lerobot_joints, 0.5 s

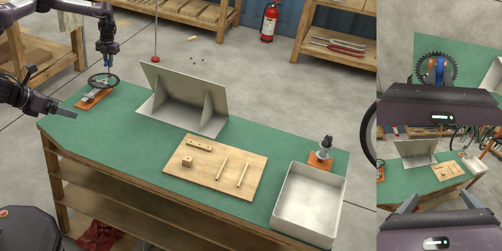R joints 7 80 26 140 -68 3 -86, 451 -211 1261, 67 45 -59, 67 -72 20, 110. L joints 91 71 -109 58 -74 9 -30, 453 601 968, 0 1 -100, 95 -33 0, 15. Torso joints 828. Base. Camera 774 -1209 1992, 5 79 -61, 100 -1 7
{"right_j1.pos": 7.4, "right_j2.pos": 79.6, "right_j3.pos": 25.7, "right_j4.pos": 139.6, "right_j5.pos": -67.7, "right_j6.pos": 3.1, "right_j7.pos": -85.7, "right_grip.pos": 100, "left_j1.pos": 90.7, "left_j2.pos": 70.5, "left_j3.pos": -108.9, "left_j4.pos": 57.9, "left_j5.pos": -74.1, "left_j6.pos": 9.5, "left_j7.pos": -30.3, "left_grip.pos": 14, "t1.pos": 827.7, "forward.pos": 0.0, "left.pos": 0.0, "turn_left.pos": 0.0}

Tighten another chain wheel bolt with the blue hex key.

{"right_j1.pos": 7.2, "right_j2.pos": 79.3, "right_j3.pos": 25.8, "right_j4.pos": 139.7, "right_j5.pos": -67.9, "right_j6.pos": 2.9, "right_j7.pos": -85.8, "right_grip.pos": 100, "left_j1.pos": 94.6, "left_j2.pos": 69.8, "left_j3.pos": -115.9, "left_j4.pos": 58.7, "left_j5.pos": -71.8, "left_j6.pos": 12.3, "left_j7.pos": -67.9, "left_grip.pos": 0, "t1.pos": 828.8, "forward.pos": 0.0, "left.pos": 0.0, "turn_left.pos": 0.0}
